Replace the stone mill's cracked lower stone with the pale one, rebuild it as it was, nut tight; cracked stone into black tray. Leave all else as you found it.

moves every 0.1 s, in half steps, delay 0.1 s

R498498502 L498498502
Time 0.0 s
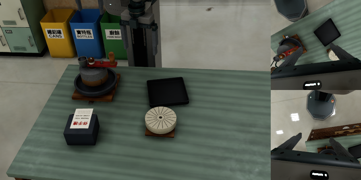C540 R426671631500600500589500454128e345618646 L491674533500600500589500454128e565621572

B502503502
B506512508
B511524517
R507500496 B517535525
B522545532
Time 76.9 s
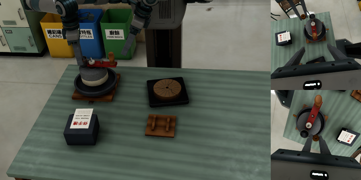C540 R424684537500600499513499401029e369634600 L475672540456589508518500598103e589600541

R551494562502486500500
R531520537
R515530517
R506524506
hold
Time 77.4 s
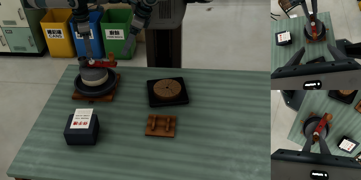C540 R432684547500600500521500402029e369632601 L475672540456589508518500598103e589600541

hold
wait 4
R504498500
R504502500
R504506500
R504508500
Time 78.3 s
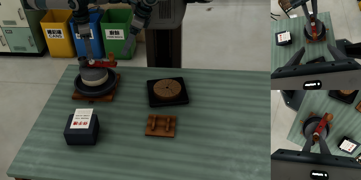C540 R432685547500600500521500402029e368633601 L475672540456589508518500598103e589600541

R504510500
R502512502
R502512502
R502496502
hold
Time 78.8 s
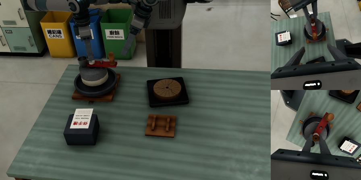C540 R432688547500600500521500402029e368635601 L475672540456589508518500598103e589600541

hold
hold
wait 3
R504500500
R504502500
hold
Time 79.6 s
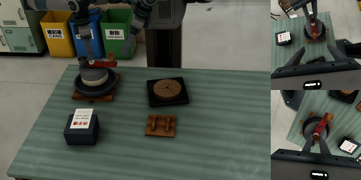C540 R432687547500600500521500402029e368634601 L475672540456589508518500598103e589600541

R502504502
hold
R502500502
hold
R504498502
R504500502
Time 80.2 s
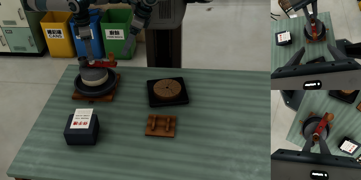C540 R432687547500600500521500402029e368635601 L475672540456589508518500598103e589600541

R502502500
R502504500
R502504500
hold
R504502502
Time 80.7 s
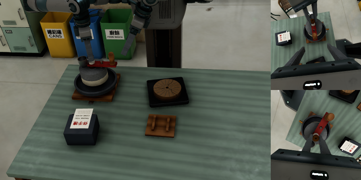C540 R432688547500600500521500402029e368635601 L475672540456589508518500598103e589600541

R504502502
R504504502
hold
R502504502
hold
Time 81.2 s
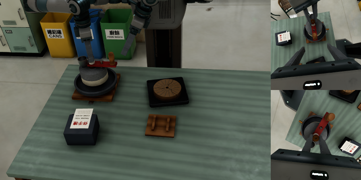C540 R432689547500600500521500402029e368636601 L475672540456589508518500598103e589600541

R502504500
hold
R504502502
R504502502
R504504500
